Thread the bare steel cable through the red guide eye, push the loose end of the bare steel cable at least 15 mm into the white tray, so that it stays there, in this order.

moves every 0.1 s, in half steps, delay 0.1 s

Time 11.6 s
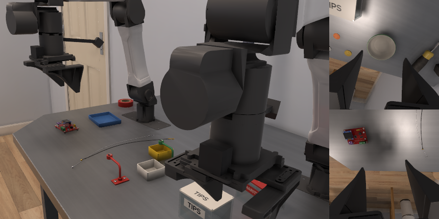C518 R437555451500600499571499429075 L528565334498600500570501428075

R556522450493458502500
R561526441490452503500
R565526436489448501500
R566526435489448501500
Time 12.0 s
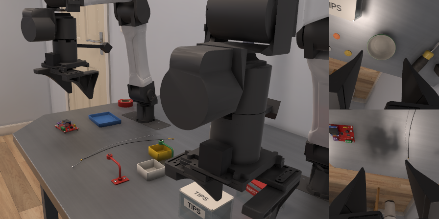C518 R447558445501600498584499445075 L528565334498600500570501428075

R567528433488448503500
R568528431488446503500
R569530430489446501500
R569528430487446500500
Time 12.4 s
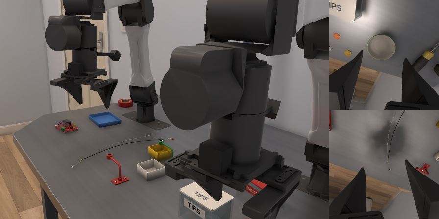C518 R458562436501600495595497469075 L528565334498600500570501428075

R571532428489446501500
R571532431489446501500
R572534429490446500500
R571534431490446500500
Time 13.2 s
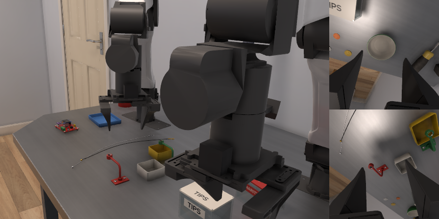C518 R481571418505599490598497522075 L528565334498600500570501428075

R571536431488448499500
R563542438490450500500
R554544446490454500500
R543540455490462500500
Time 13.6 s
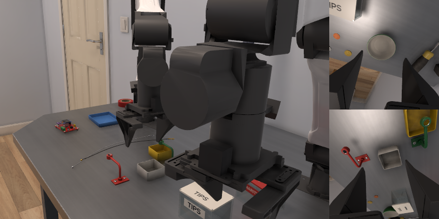C518 R492576410508599488589498545075 L528565334498600500570501428075

R530532465491470498500
R518522473493480499500
R509516482
R504510488
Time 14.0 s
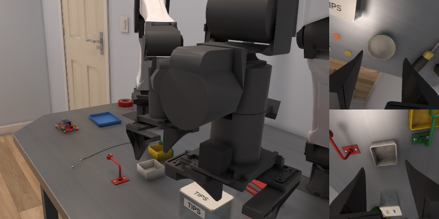C518 R496581406509599487582500557075 L528565334498600500570501428075

hold
hold
R501506498498500499500
R502512501498504499500
R501522506498508499500
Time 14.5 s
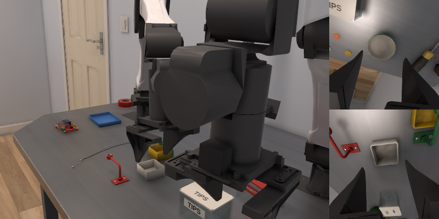C518 R496581405509599486582500558075 L528565334498600500570501428075

R502530507498514499500
R502536504498514499500
R501538498496514499500
R502534494
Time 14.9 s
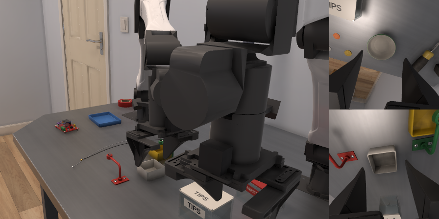C518 R496586408509599488584499555075 L528565334498600500570501428075

R502528491
R501518488
R500512487
hold
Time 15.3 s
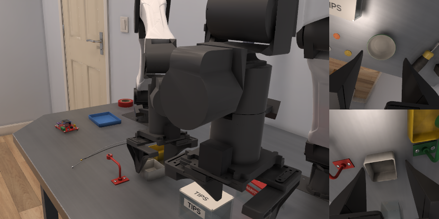C518 R496590408509599487585499552075 L528565334498600500570501428075

R499506494497502500471
hold
hold
hold
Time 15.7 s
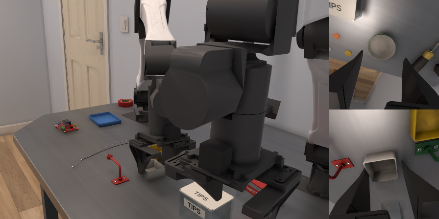C518 R497591407509599485586500552051 L528565334498600500570501428075

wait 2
R500492497500502500494
R500482497
R500460497
R496440502
R486426512
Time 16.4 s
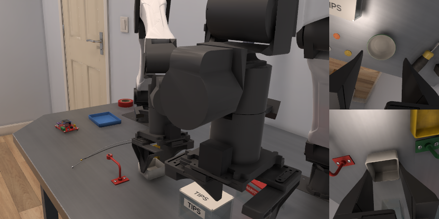C518 R497589406509598484586500552050 L528565334498600500570501428075

R470424522
R448438538
R422456551
R402474561
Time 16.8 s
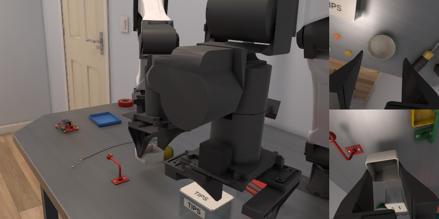C518 R493579406509598482587501550050 L528565334498600500570501428075

R391490565504496501500
R392502561
R402514551
R423528537500492500500
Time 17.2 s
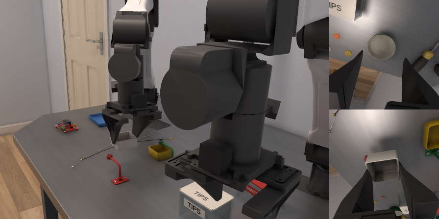C518 R477576415508599485588501547050 L528565334498600500570501428075

R446540521498492499500
R469548507
R484550495
R494546488
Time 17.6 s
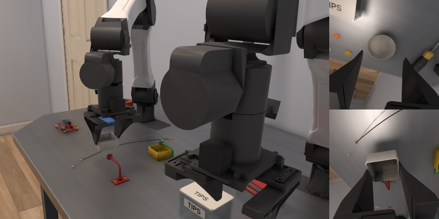C518 R467581421508599488588499548050 L528565334498600500570501428075

R498538486
hold
hold
hold
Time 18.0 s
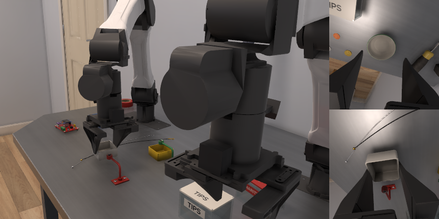C518 R466587421508599487587499549050 L528565334498600500570501428075

hold
R497506490
R494510488
R493514479
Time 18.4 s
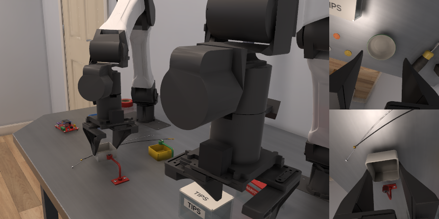C518 R466587420508599486587500549050 L528565334498600500570501428075

R493516469
R502514461
R511510456
R517506458
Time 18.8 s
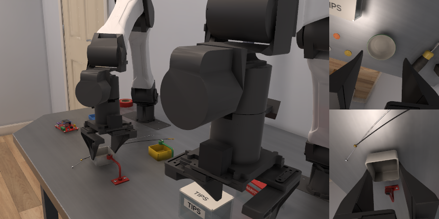C518 R465589418508599486587500550050 L528565334498600500570501428075

R522504462
R518508473
R512510484
R506512492
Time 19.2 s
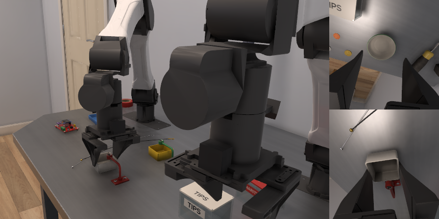C518 R468590412508599485586500551050 L528565334498600500570501428075

R503510492
R502508494
hold
hold
R502506494497502500516
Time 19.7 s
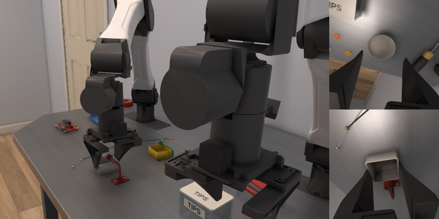C518 R469591412509599486586500550050 L528565334498600500570501428075

hold
hold
hold
R498500499
R495490504
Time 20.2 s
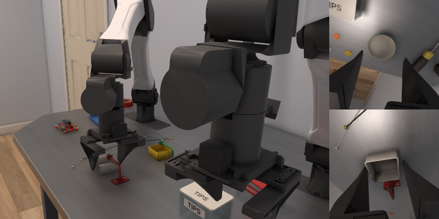C518 R469591411508599485586500550066 L528565334498600500570501428075

R490474510
R484452518500504500500
R479436524501508498500
R477430530503516500500
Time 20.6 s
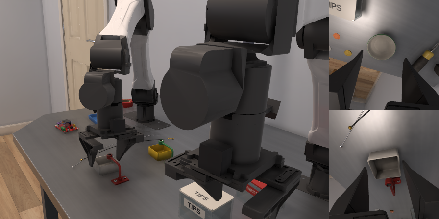C518 R467588412508598483587501549066 L528565334498600500570501428075

R477440533506526499500
R481452531507538498500
R482466527507550498500
R482474524507558498500
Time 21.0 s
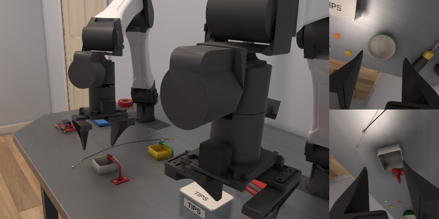C518 R463579414506598482592501539066 L528565334498600500570501428075

R481482521507562498461
R480488520506564499500
R477498523506564499500
R476508524504566501500
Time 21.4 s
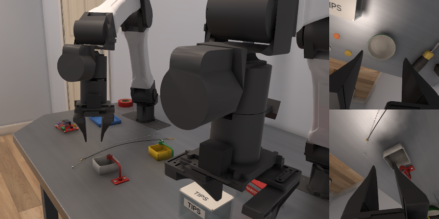C518 R460577417503599483599499513027 L528565334498600500570501428075

R474516528504566501500
R472520524503566502500
R470522520500564503500
R470520512500558503500
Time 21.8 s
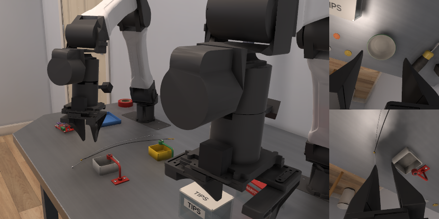C518 R456579421499599487599499484027 L528565334498600500570501428075

R475518509498550503500
R479512504498540503500
R486510502498528503500
R491504498498518503500
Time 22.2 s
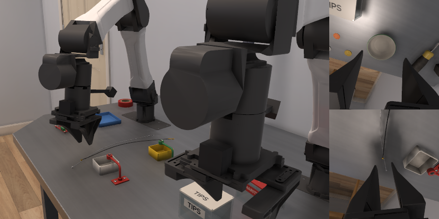C518 R453582424496599488592500462027 L528565334498600500570501428075

hold
hold
hold
R499502502499504502487
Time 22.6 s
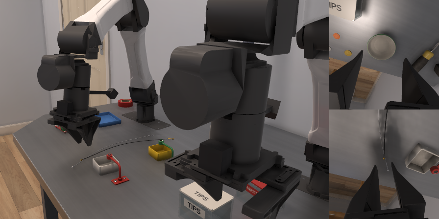C518 R452583424495599488590500457027 L528565334498600500570501428075

R499506507
R505512516499506502500
R507520523499508502500
R508524526498510503500
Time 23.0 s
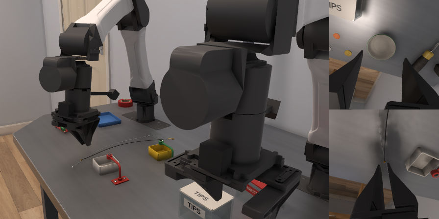C518 R453584425495599489590500457014 L528565334498600500570501428075

R506528525498512503500
R504530518
R500528510495510504500
R497524500
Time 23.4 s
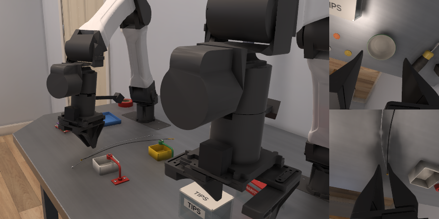C518 R455588431495599490588500453014 L528565334498600500570501428075

R494516495
R493510489
hold
R495502494
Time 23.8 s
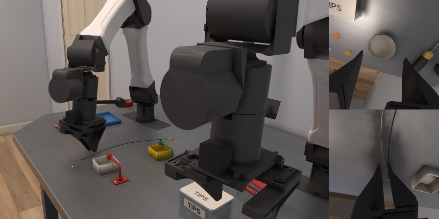C518 R455591431494599489587500452014 L528565334498600500570501428075

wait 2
R494500498
hold
R493504499
R493508499
